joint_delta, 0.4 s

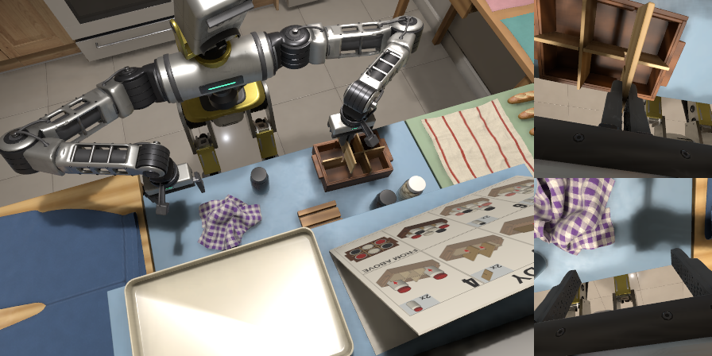R joints 118 55 -102 128 -71 89 -109, 327 -187 981, 0 0 -100, 0 -100 0, 110. L joints 94 81 -79 134 101 -101 51, 296 298 959, 0 0 -100, -5 -100 0, 5. Torso joints 350. Base. Camera 713 -22 1849, -38 7 -92, 28 96 -4

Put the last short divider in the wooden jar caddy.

L494499497499492506499495
